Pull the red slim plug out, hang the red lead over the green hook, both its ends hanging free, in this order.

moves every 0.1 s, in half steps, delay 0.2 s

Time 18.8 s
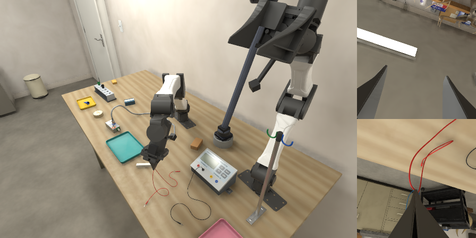C535 R469644381465583457593524471000 L531524352421460453552499414075

R501344474477464555500
R503344475479464554500
R505346476479464554500
R506350477481464555500
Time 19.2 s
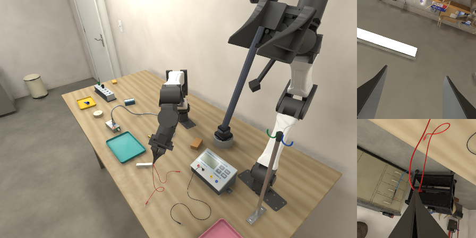C535 R471630378457573446590541484000 L531524352421460453552499414075

R507356481482462553500
R508354484482462553500
R506352483479462554500
R509356480479462554500
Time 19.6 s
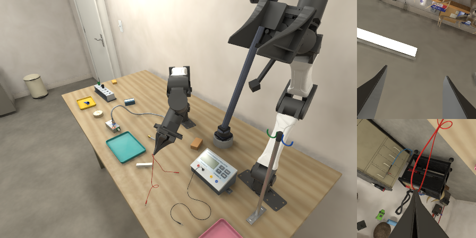C535 R472618375454562436583556495000 L531524352421460453552499415075

R517364477480460553500
R525370474481458551500
R536376475482456549500
R545378479480456548500
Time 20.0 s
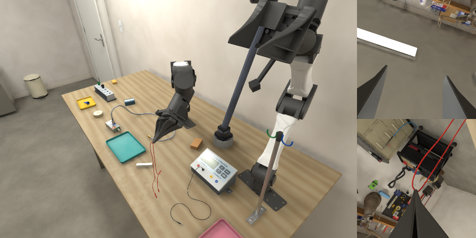C535 R475601371455546423568574505000 L531524352421460453552499415075

R557382482479454545500
R571386484475452544500
R586392485474450541500
R601400487473450540500
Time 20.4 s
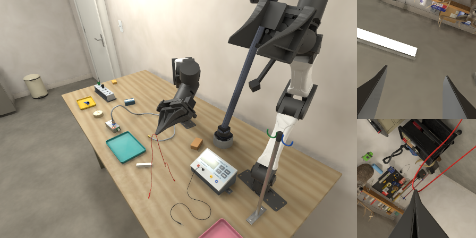C535 R481591369463534414551585512000 L531524352421460453552499415075

R616410487472448538500
R629420489471446535500
R639428494471446533500
R646434499471446530500
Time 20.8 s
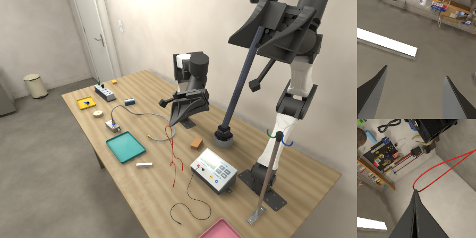C535 R496584367478523405535593514000 L531524352421460453552499415075

R653438502470444528500
R659446503470444526500
R664460499473444525500
R664470494476444524500
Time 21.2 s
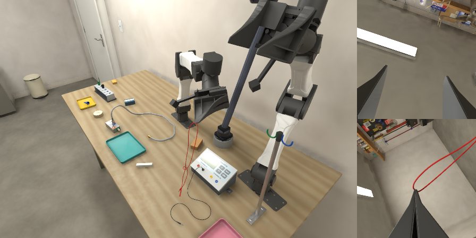C535 R513582366497515401522597514000 L531524352421460453552499415075

R657472498477446522500
R646470499477450522500
R632470499476456520500
R618476497479460517500
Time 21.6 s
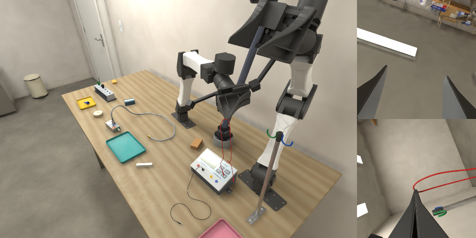C535 R534578366519506402510599508000 L531524352421460453552499415075

R606490494484466517500
R593500490487470514500
R577500491490476513500
R562492494490480508500
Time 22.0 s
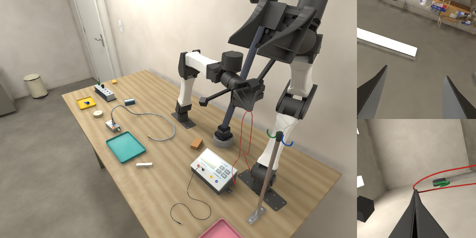C535 R549576366535502406502600503000 L531524352421460453552499415075

hold
hold
hold
hold
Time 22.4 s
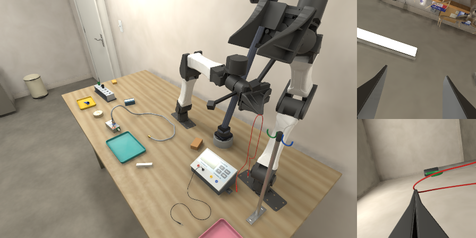C535 R553576366539501408500600501000 L531524352421460453552499415075

hold
hold
hold
hold
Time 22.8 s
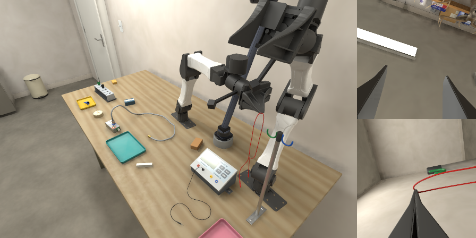C535 R553576366540501408500600501000 L531524352421460453552499415075

R522504486498498504500
R527516475500502504500
R535520463502502505500
R538528456
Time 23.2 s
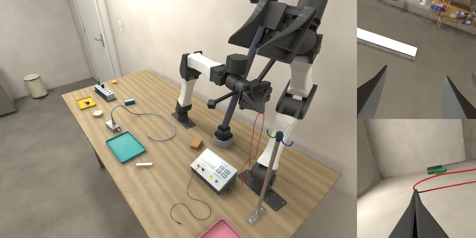C535 R554575365540500408500600500000 L531524352421460453552499415075

R534528454
R525528456
R521524459
R520520467
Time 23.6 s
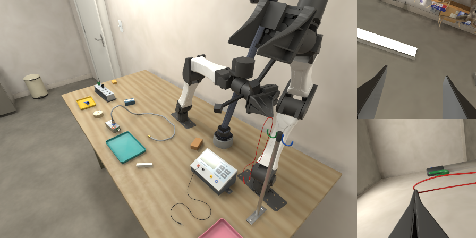C535 R558577360540500408500600500000 L531524352421460453552499415075

R516512483499502502500
R510508498497502501500
R506514505
R506522505497502501500
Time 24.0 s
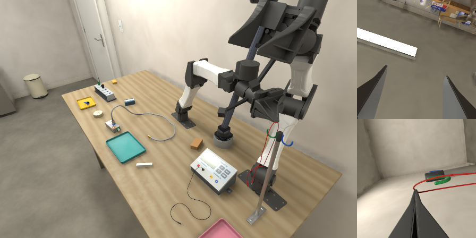C535 R559577357540500408500600500000 L531524352421460453552499415075

R502528505
R499518506
R498496510
hold
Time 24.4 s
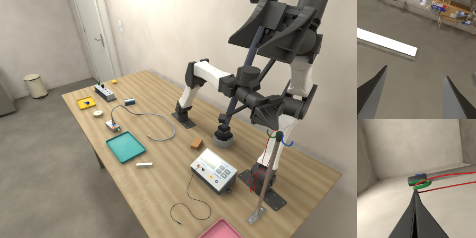C535 R560587356539504408498600504000 L531524352421460453552499415075

hold
hold
hold
hold
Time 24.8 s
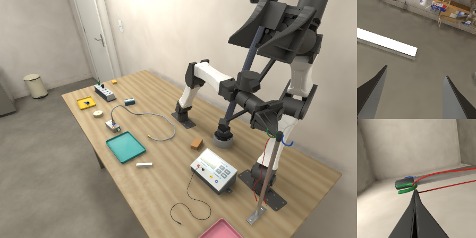C535 R560587355539503408498600502000 L531524352421460453552499415075

hold
hold
R495466515492502498514
hold
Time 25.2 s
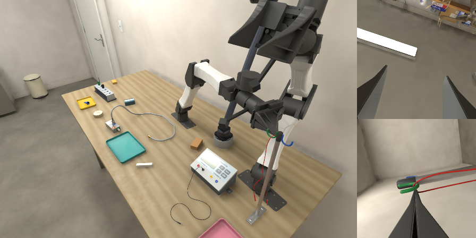C535 R560586355539502408499600502000 L531524352421460453552499415075

hold
hold
R495472524492500498500
R499478541494494499500
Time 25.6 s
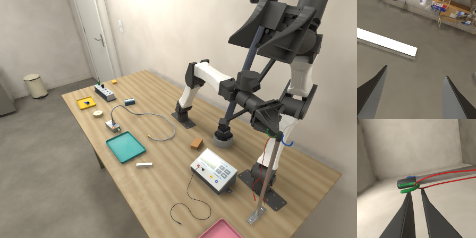C535 R560586355539502408499600502014 L531524352421460453552499415075

R511464558493484497512
R530422569486470491500
R551382572476458485511
R566360572473448481500
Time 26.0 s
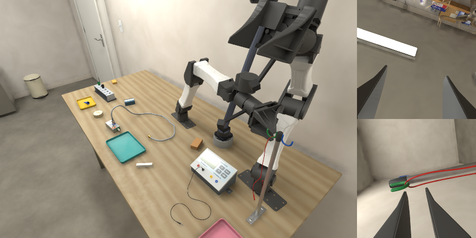C535 R561588359543504410498600504035 L531524352421460453552499415075

R571376566475448482504
R569408552482452487500
R559434540487462490500
hold
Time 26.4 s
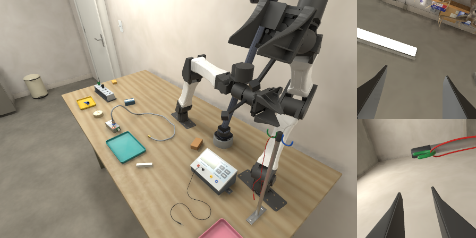C535 R567578365558495419503600496040 L531524352421460453552499415075

R530458525
hold
hold
hold
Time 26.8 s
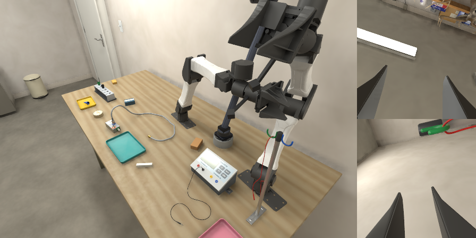C535 R571576366565494424504600496040 L531524352421460453552499415075

hold
hold
hold
hold
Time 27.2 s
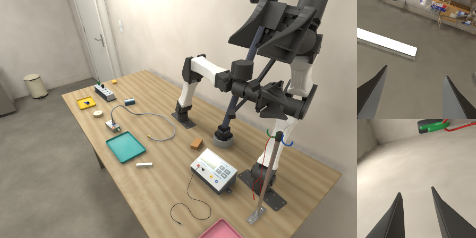C535 R571576367565494424504600496040 L531524352421460453552499415075

hold
hold
hold
hold
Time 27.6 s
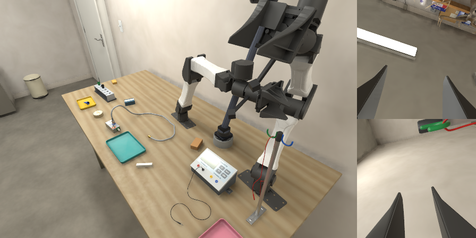C535 R571576367565494424504600496040 L531524352421460453552499415075

hold
hold
hold
hold
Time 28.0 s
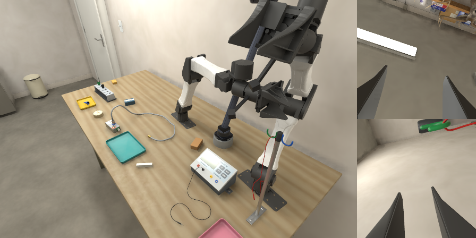C535 R571576367565494424504600496040 L531524352421460453552499415075

hold
hold
hold
hold
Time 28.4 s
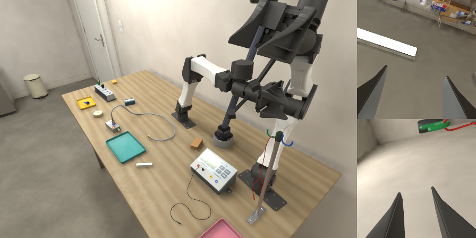C535 R571576367565494424504600496040 L531524352421460453552499415075

done
